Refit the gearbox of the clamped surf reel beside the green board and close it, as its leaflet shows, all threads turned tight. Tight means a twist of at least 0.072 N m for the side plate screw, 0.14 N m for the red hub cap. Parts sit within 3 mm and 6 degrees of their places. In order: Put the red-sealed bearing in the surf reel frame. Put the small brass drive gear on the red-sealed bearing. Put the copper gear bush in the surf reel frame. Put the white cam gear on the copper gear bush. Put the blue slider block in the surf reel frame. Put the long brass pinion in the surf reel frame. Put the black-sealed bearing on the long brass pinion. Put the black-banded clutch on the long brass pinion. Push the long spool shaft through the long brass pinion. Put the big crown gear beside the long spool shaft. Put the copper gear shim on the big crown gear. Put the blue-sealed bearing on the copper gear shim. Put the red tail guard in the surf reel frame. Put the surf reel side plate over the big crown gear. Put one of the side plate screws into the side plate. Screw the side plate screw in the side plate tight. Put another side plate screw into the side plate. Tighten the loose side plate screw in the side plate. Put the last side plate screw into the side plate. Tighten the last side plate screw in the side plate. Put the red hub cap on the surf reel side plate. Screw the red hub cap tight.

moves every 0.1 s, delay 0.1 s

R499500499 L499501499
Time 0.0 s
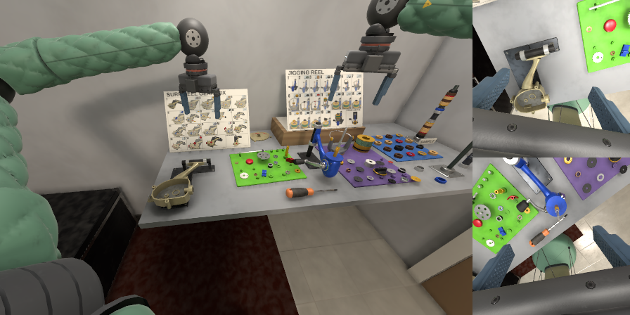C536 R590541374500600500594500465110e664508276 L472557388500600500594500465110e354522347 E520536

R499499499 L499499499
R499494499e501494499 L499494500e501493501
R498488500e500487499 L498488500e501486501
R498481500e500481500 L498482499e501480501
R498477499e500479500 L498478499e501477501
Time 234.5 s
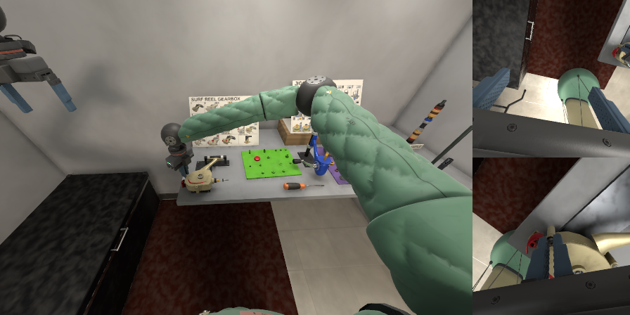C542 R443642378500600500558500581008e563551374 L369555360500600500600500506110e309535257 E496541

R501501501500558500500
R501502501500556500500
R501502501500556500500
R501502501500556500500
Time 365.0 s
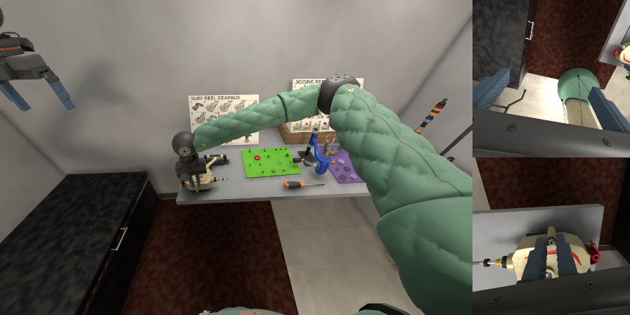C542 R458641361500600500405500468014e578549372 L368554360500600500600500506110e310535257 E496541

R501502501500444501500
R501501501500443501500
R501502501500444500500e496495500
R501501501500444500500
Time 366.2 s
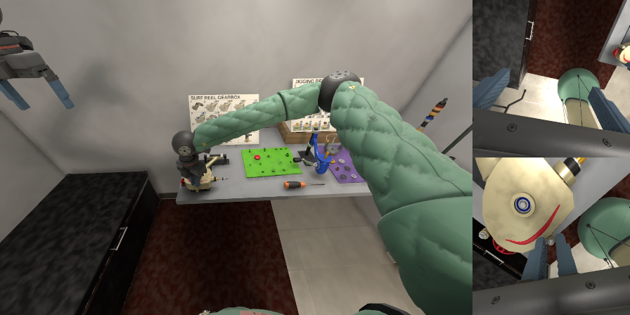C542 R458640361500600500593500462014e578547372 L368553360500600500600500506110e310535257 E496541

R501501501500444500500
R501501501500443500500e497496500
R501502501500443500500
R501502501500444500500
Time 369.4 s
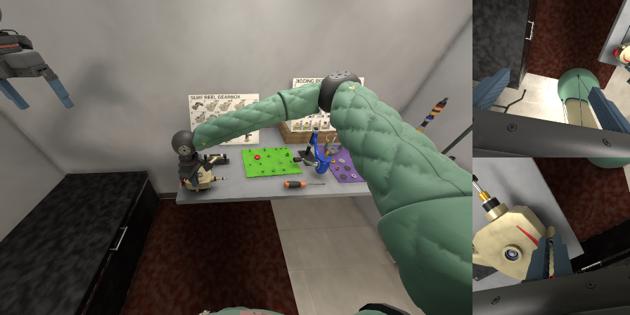C542 R458640361500600500465500406007e578548372 L368553360500600500600500506110e310534257 E496541

R501501501500557500500e497497500
R501501501500557500500
R501501501500556500500
R501501501500556500500
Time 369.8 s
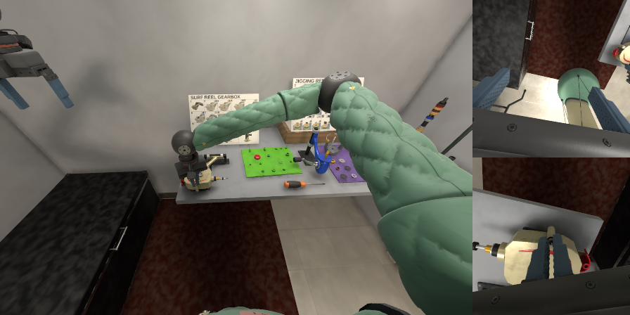C542 R458639361500600500408500461007e578548372 L368552360500600500600500506110e310534257 E496541

R501501501500556500500e498498500
R501501501500558500500
R501501501500557500500
R501501501500556500500
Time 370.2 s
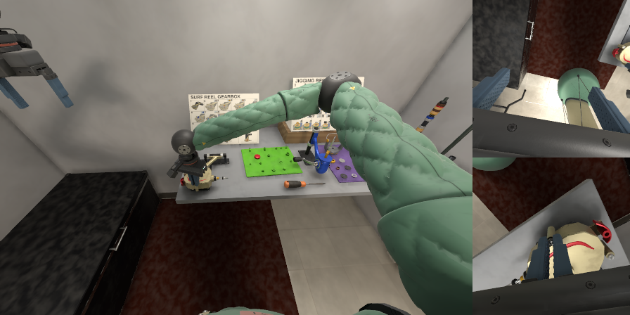C542 R458639361500600500408500539007e578548372 L368552360500600500600500506110e310534258 E496541

R501501501500557500500
R501501501500543500510e498498501
R501501501500504500507
R501501501500464500500
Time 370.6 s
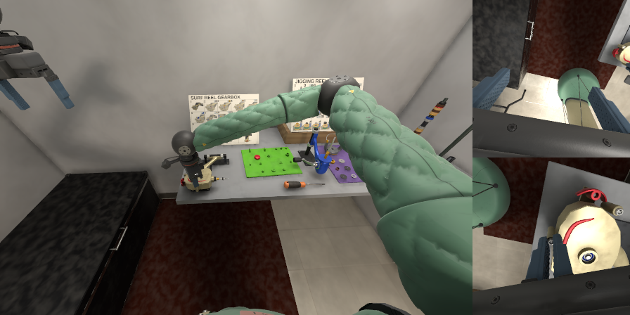C542 R458641361500600500452500588013e579552372 L368554360500600500600500506110e310536257 E496541

R501503500500446500500
R501501501500443500500e499495500
R501501501500443500500
R501501501500442500500
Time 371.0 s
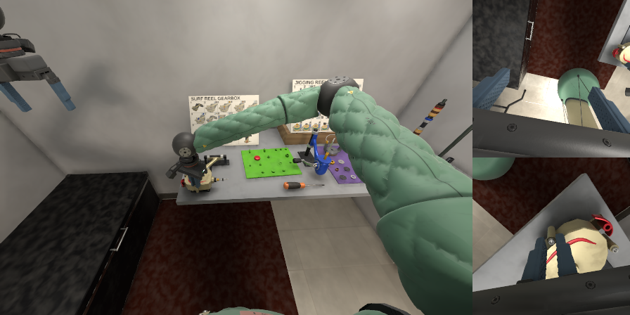C542 R459641361500600500405500532014e579551372 L368554360500600500600500506110e309535257 E496541

R500501501500444500500e497496500
R501501501500444500500
R501501501500443500500
R501501501499443500500e498496500
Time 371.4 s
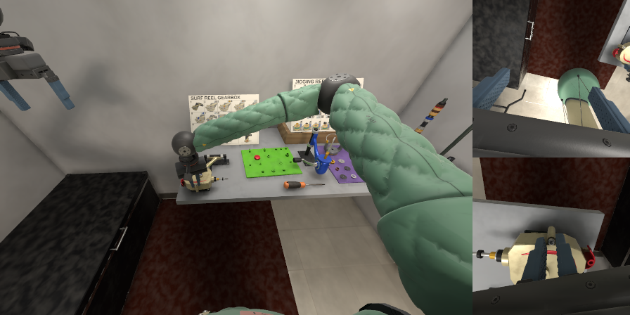C542 R459640361500600500411500454014e578549372 L368553360500600500600500506110e310535257 E496541

R500502501499443500500
R500502501500443500500
R501502501500442501500e499498500
R501501501500443501500
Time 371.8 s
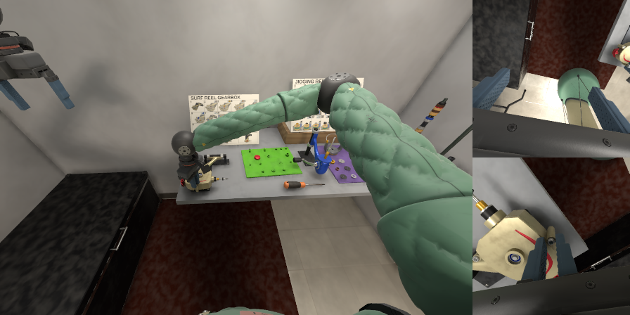C542 R458640361500600500472500404014e578549372 L368553360500600500600500506110e310535257 E496541

R501501501500444500500
R501502501500444500500e497497500
R501502501500443500500
R501501501500443500500
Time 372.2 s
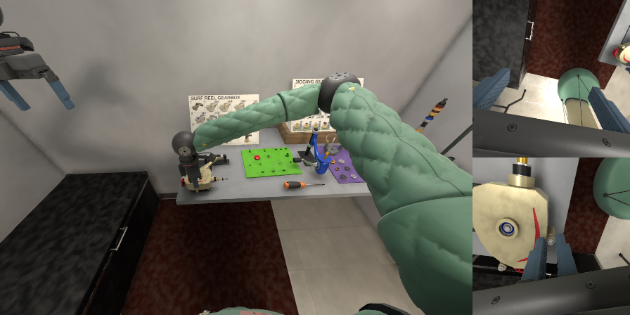C542 R458640361500600500550500414014e578548372 L368553360500600500600500506110e310535257 E496541

R501502501500443500500
R501501501500443500500e497496500
R501502501500444500500
R500501501500443500500
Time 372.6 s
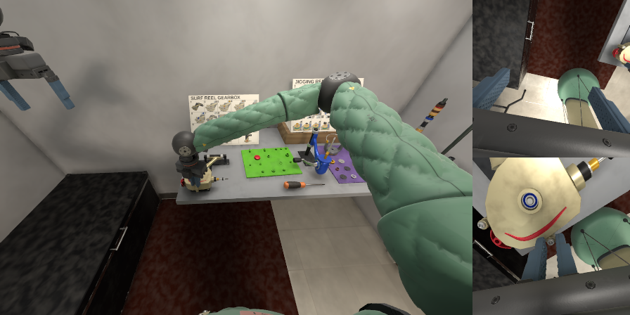C542 R458640361500600500598500478014e578548372 L368553360500600500600500506110e309535257 E496541

R501502501500444500500e497498500
R501501501500444500500
R501501501500443500500
R501502501500443500500e497497500
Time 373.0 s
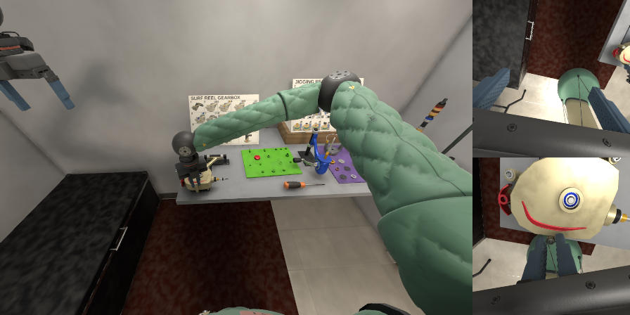C542 R458640361500600500584500555014e578547372 L368553360500600500600500506110e310535257 E496541

R501502501500444500500
R501501501500444500500
R500501501500456500500
R501501501500479500500
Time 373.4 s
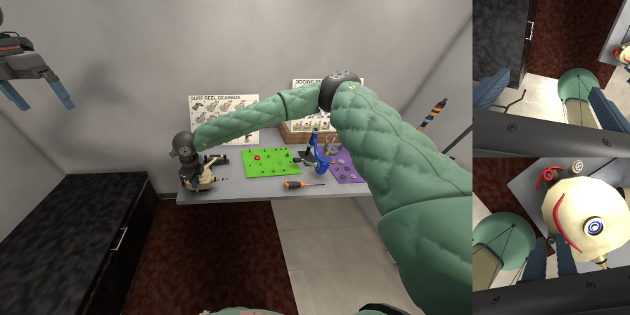C542 R459640361500600500519500598014e578547372 L368553360500600500600500506110e310535257 E496541

hold
R501502501
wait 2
R501501501500523500486e497496500
R501501501500545500500
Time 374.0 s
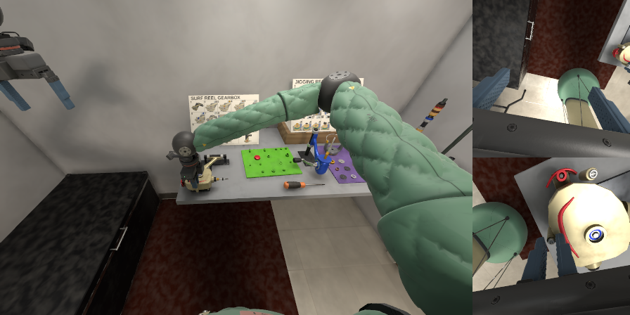C542 R458641361500600500510500600014e578548372 L368553360500600500600500506110e310535257 E496541

R501501501499556500500
R500501501499557500500e497498500
R500501501500557500500
R501501501500557500500
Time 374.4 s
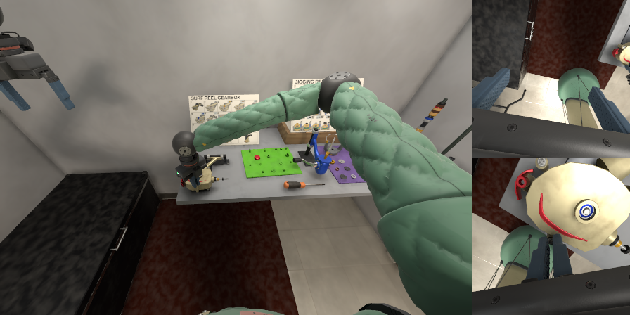C542 R458640361500600500572500570007e578548372 L368553360500600500600500506110e310535257 E496541

R501501501500557500500
R501502501500557500500e497497500
R501502501500558500500
R501502501500556500500
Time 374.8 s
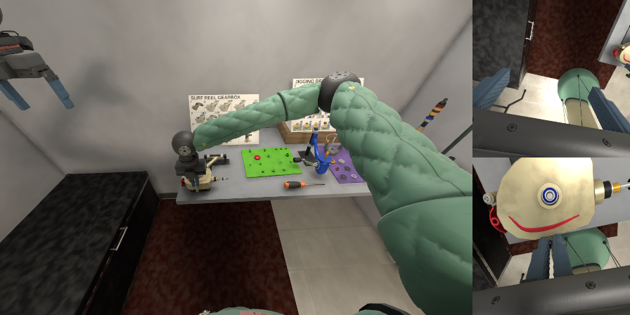C542 R458640361500600500600500495007e578547372 L368553360500600500600500506110e310535257 E496541

R501502501500556500500
R501502501500556500500
R501502501500557500500e497497500
R501502501500557500500
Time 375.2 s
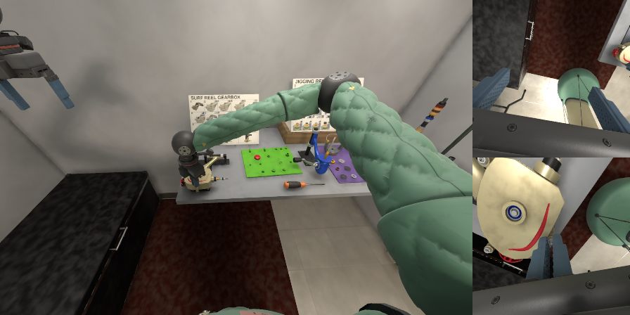C542 R458640361500600500566500424007e578548372 L368553360500600500600500506110e310535257 E496541

R501502501500557500500
R501502501500556500500
R501502501500557500500e497498500
R501502501500557500500
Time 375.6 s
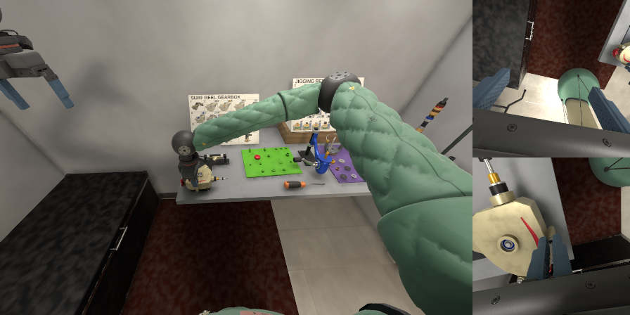C542 R458640361500600500490500400007e578548372 L368553360500600500600500506110e310534257 E496541

R501502500500557500500
R501502500500557500500
R501502500500557500500e498499501
R501502500500558500500 Le499500497
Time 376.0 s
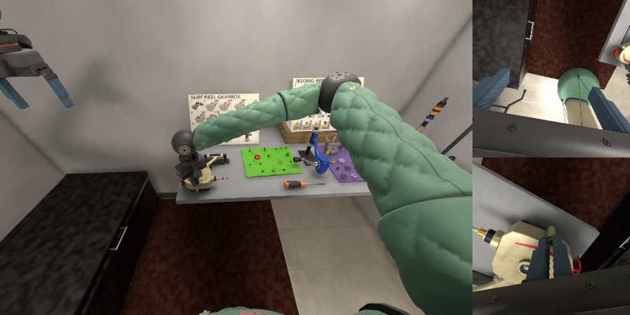C542 R458639361500600500422500438007e578548372 L368552360500600500600500506110e310534257 E496541

R501502500499556500500e497498500
R501502500499556500500
R501502500499556500500
R501502500500556500500
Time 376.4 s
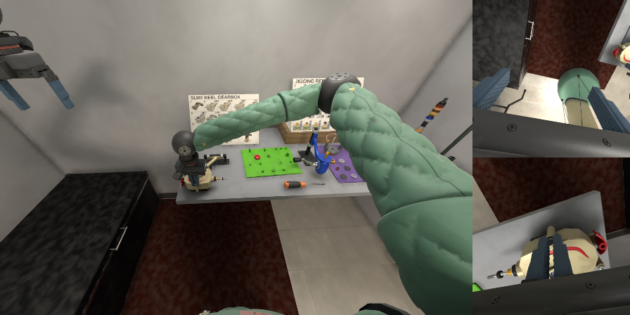C542 R458640361500600500401500515007e578549372 L368553360500600500600500506110e310535257 E496541

R501502500500557500500e497499500
R501502500499556500500 Le499500496
R501502500499536500510
R501502500499494500507
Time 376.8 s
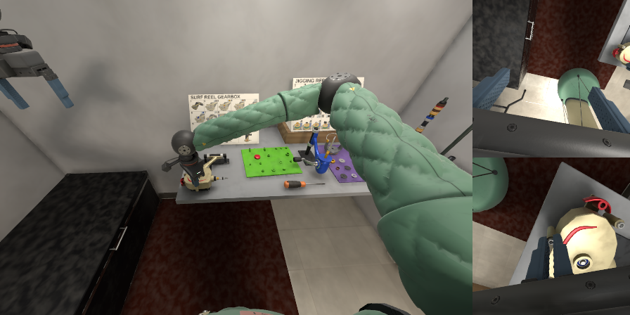C542 R458640361500600500442500581007e578549372 L368553360500600500600500506110e310535257 E496541

R501502501500457500500
R500501501500443500500
R500501501500442500500
R500501501500441500500e496495500
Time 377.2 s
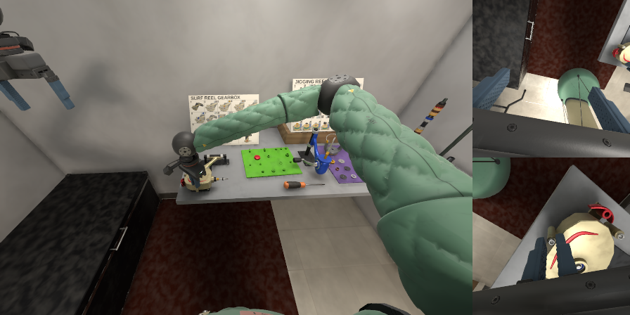C542 R459641361500600500416500555014e578550372 L368553360500600500600500506110e310535257 E496541

R501501501500440500500
R501501501500440500500
R501502501500440500500
R501502501500441500500e497495500
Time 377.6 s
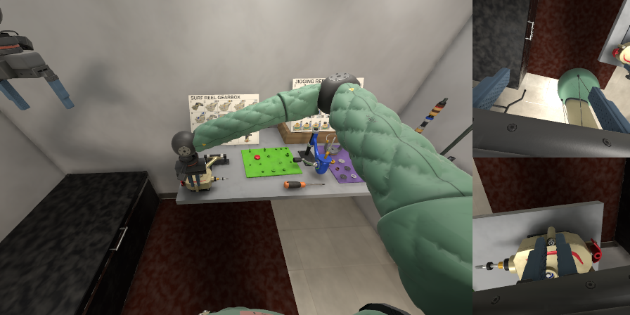C542 R458640361500600500403500474014e578549372 L368553360500600500600500506110e310535257 E496541

R501501501499441500500
R501501501499441500500
R501502501500441500500
R501502501500442501500e498496500
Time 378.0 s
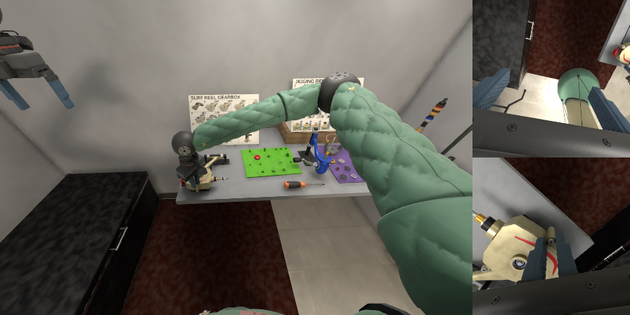C542 R459640361500600500455500411014e578548372 L368553360500600500600500506110e310535257 E496541

R500501501500441501500
R500501501500440500500
R501502501500442500500
R501502501500441500500e498497500
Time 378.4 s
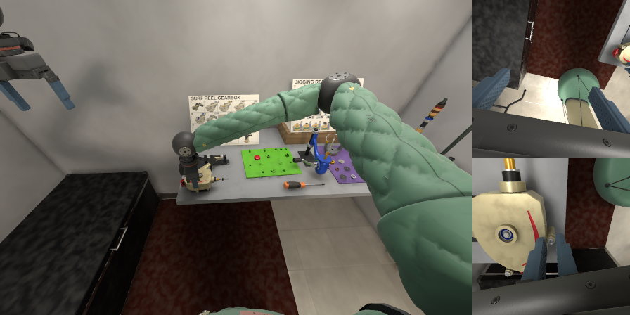C542 R458641361500600500536500407014e578548372 L368554360500600500600500506110e309535257 E496541

R501502501500441500500
R501501501500442500500
R501501501500440500500e497497500
R501502501500441500500
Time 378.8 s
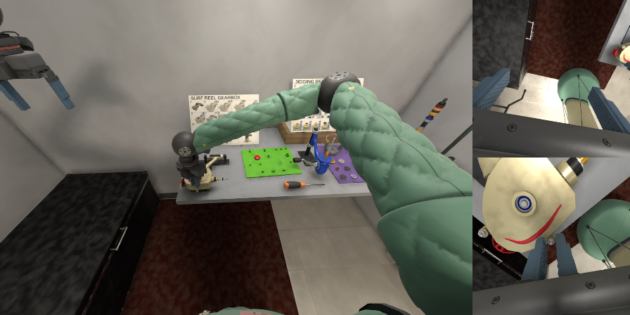C542 R458641361500600500593500464014e578548372 L368553360500600500600500506110e310535257 E496541

R501502501500441500500
R501502501500440500500
R501501501500440500500e497497500
R501501501500442500500
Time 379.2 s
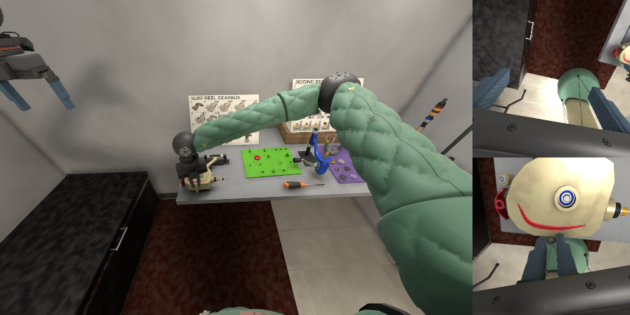C542 R459641361500600500588500547014e578548372 L368554360500600500600500506110e310535257 E496541

R501501501500453500500
R501502501500473500500
hold
hold
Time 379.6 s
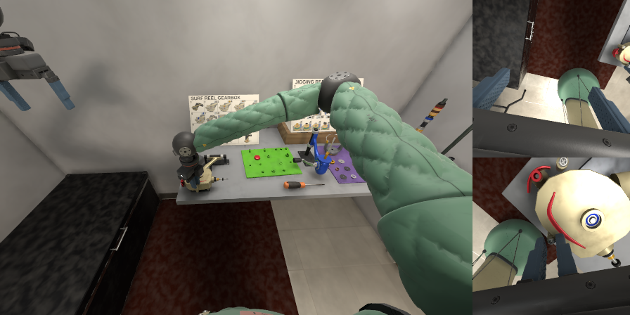C542 R459641361500600500543500590014e578548372 L368554360500600500600500506110e310535257 E496541

hold
R500501501500500500486
hold
hold
hold
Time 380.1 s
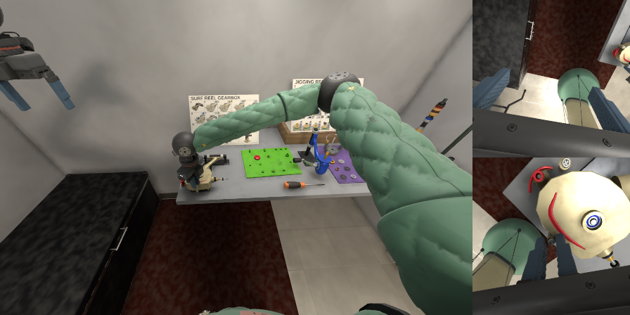C542 R458641361500600500542500591009e578548372 L368554360500600500600500506110e310535257 E496541

hold
hold
R501502501500510500500e497496500
R501502501499531500500
R501502501499549500500
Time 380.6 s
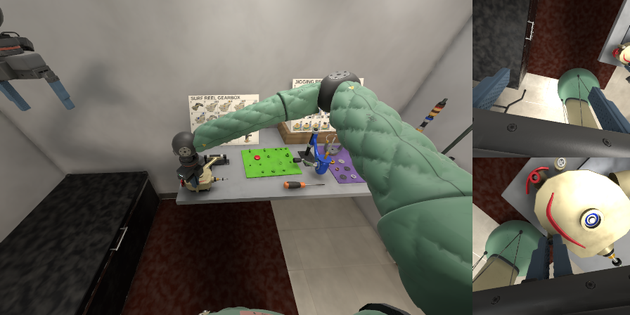C542 R458641361500600500551500586007e578548372 L368553360500600500600500506110e309535257 E496541

R501502501500556500500e497498500
R501502501500556500500
R501502501500557500500
R501502501500557500500e497499500
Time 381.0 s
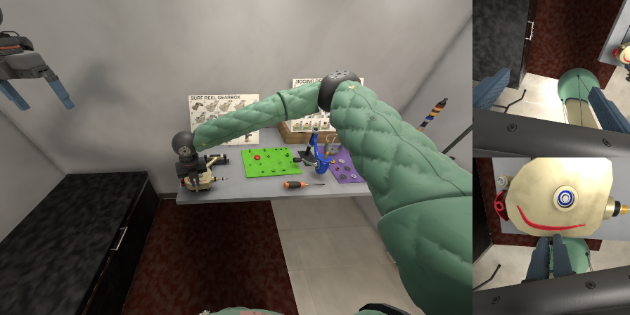C542 R458640361500600500597500525007e578547372 L368553360500600500600500506110e310535257 E496541

R501502501500557500500
R501502501500558500500
R501502501500556500500e498499500
R501502501500556500500
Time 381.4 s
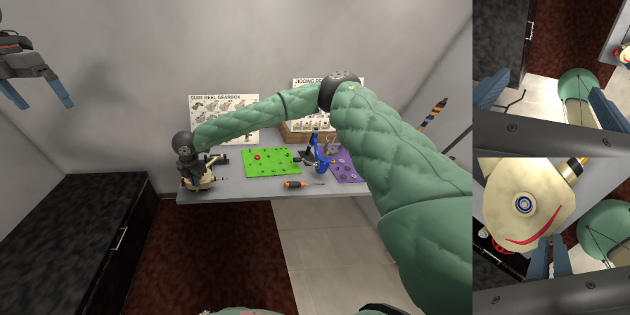C542 R458640361500600500584500446007e578547372 L368553360500600500600500506110e310535257 E496541

R501502501500557500500
R501502501500557500500
R501502501500557500500e497498500
R501503501500557500500
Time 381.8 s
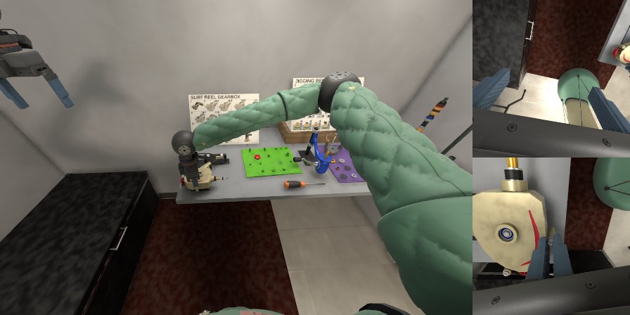C542 R458640361500600500519500402007e578548372 L368552360500600500600500506110e310534258 E496541

R501503501500556500500
R501503501500557500500
R501503501500557500500e498500501
R501503501500556500500
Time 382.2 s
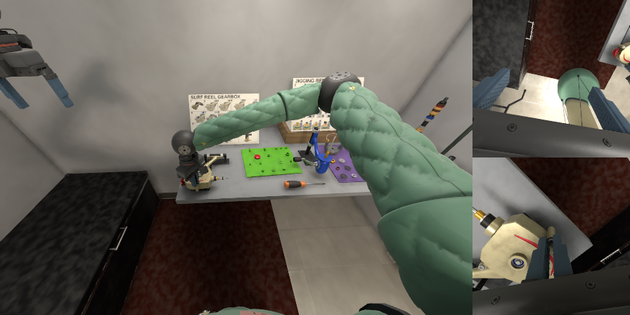C542 R458640361500600500443500418007e578548372 L368552360500600500600500506110e310534258 E496541

R501503501500557500500
R501503501500556500500e499500500
R501503501500556500500
R501503501500557500500
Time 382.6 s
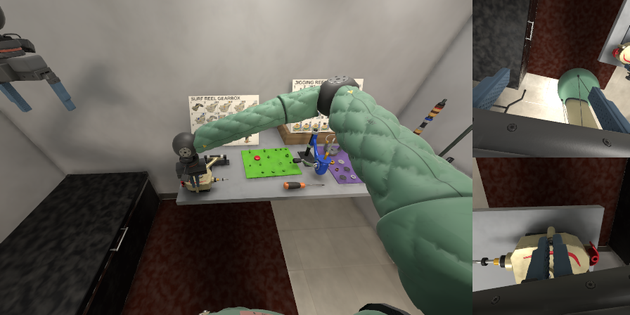C542 R458641361500600500401500485007e578550373 L368554360500600500600500506110e309535257 E496541

R501503501500556500500e497499500
R501503501500558500500
R501503500499557500500
R501503500499554500510
